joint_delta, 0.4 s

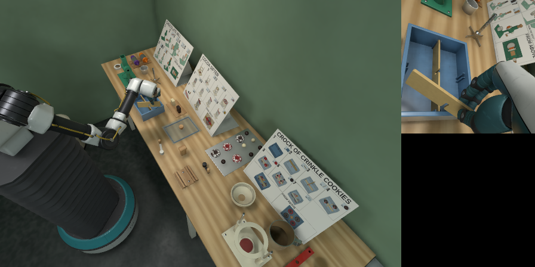R joints 20 24 90 41 -77 -26, 528 -332 124, 0 0 -100, 89 45 0, 0, tips 15 40 124, 23 54 125, 6 53 125, -10 43 56, -22 42 51. Torso joints 439. Base. Camera -261 -923 1072, 57 21 -80, 35 -94 0

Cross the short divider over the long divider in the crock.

R499496506495497503500t501517494i498492497m499491495r500500500l500500500 B517465603
